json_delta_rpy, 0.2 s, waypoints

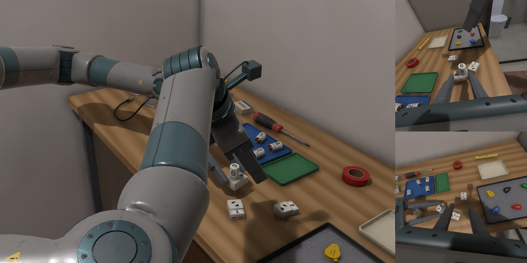R 639 266 949, 43 34 -84, 35 -91 -19, 46. L 600 381 849, 61 -54 -58, -69 -72 -6, 44. Camera 584 -402 1392, -7 87 -49, 100 8 1

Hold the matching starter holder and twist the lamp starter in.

{"right": {"position": {"x": 26.2, "y": 14.5, "z": -43.0}, "rotation": {"roll": 0.0, "pitch": -11.5, "yaw": 2.0}}, "left": {"position": {"x": -2.2, "y": 11.4, "z": -23.7}, "rotation": {"roll": -3.1, "pitch": 0.3, "yaw": 3.0}, "grip": 0.27}}
